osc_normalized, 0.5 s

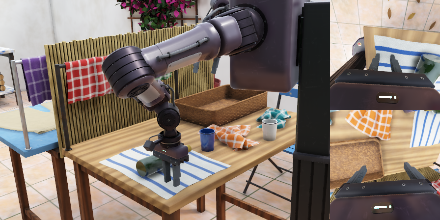R 406 -349 256, 18 15 -97, 30 93 20, 110. L 273 221 32, 0 0 -100, 95 -32 0, 30. Camera -248 1131 583, 48 -83 -29, -87 -49 -5

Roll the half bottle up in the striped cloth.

[-0.066, 0.296, -0.257, 0.246, -0.048, 0.083, -1.00, 0.003, 0.001, -0.001, 0.000, 0.000, 0.000, 0.45]
